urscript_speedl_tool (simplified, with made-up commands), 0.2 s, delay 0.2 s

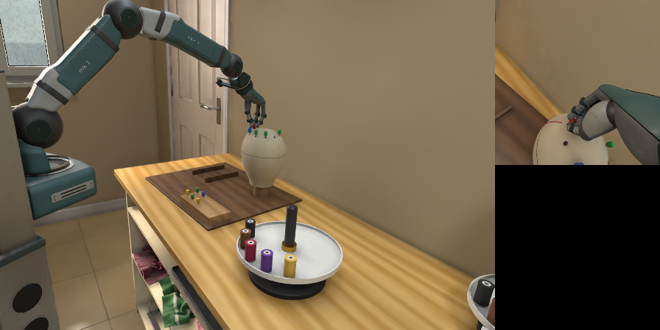R 31 241 1206, 0 100 0, 80 0 60, 2, tips 15 38 124, 24 54 125, 6 56 125. Camera 1308, 1 32 95, 100 -3 0

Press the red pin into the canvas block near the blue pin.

speedl(in_tool([0.000, 0.000, -0.005, 0.00, 0.00, 0.00]), a=5)
rq_move(245)
set_thumb([-0.005, -0.041, 0.010])
set_index([0.005, 0.025, 0.005])
set_middle([0.000, 0.025, 0.005])
